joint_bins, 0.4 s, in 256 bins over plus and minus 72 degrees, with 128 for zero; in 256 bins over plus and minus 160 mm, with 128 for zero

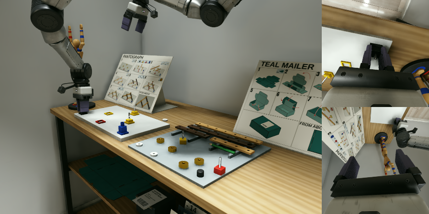R joints 54 -17 -57 73 39 -90 10, 493 237 396, 15 35 -93, -85 53 6, 94. L joints 35 49 -75 60 72 -55 -38, 419 471 39, -11 1 -99, 78 63 -8, 21. Torso joints 542. Camera -702 147 336, 97 -3 -25, -3 -100 -1

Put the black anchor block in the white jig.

128 128 128 128 128 128 128 255 124 132 129 134 124 139 132 0 128
